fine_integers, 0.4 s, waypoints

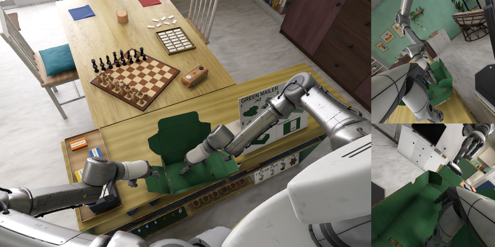R 466 -45 764, 1 1 -100, 5 100 1, 74, tips 9 -10 132, 17 112 134, 7 47 81, -11 43 72. L 451 180 881, -1 -17 -98, 5 98 -18, 50, tips 11 -5 134, 16 -97 135, 6 -47 80, -11 -43 71. Base. Camera 90 241 1779, 50 -29 -82, -43 -90 6
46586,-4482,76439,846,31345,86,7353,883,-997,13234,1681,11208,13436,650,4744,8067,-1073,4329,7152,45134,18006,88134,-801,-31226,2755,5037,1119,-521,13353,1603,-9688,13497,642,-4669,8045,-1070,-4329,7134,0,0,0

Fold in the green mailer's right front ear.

46474,-4556,77617,732,31389,387,6805,976,-470,13370,1811,10998,13518,649,4744,8058,-1049,4306,7194,45173,16121,88436,-795,-31261,1819,5054,1153,-477,13341,1600,-9648,13499,643,-4671,8085,-1071,-4313,7094,3,3,0
